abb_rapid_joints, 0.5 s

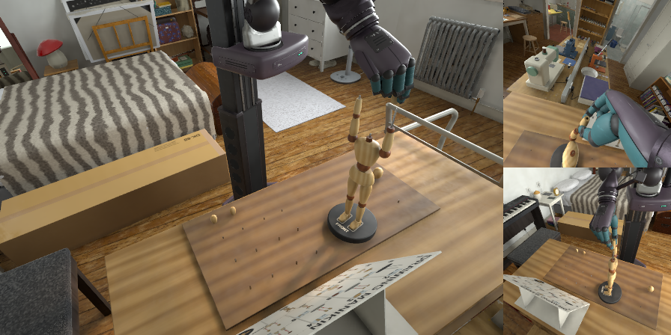R joints 16 30 -22 91 -124 -34 145, 604 -235 443, 18 29 -94, 86 -50 0, 4, tips 15 32 124, 16 58 125, 7 45 63, -10 43 56, -22 42 51. Torso joints 880. Base. Camera 764 -793 721, -55 53 -64, 74 67 -8
MoveAbsJ [16.3,29.9,-21.6,90.7,-124.2,-33.7,144.8], vmax, fine, tool0;
g_MoveTo 4.0;
Set_thumb [15.2,32.4,124.0];
Set_index [16.0,58.0,125.5];
Set_middle [6.5,44.8,62.7];
Set_ring [-10.4,43.2,55.7];
Set_little [-22.1,42.0,51.1];
Set_torso [879.8];
Set_base [0.0,0.0,0.0];

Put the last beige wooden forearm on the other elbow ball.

MoveAbsJ [15.8,30.7,-21.3,90.7,-123.3,-32.7,144.4], vmax, fine, tool0;
g_MoveTo 0.0;
Set_thumb [16.6,43.5,120.9];
Set_index [17.8,47.0,121.6];
Set_middle [6.5,44.7,62.5];
Set_ring [-10.6,43.5,55.5];
Set_little [-21.7,41.9,51.1];
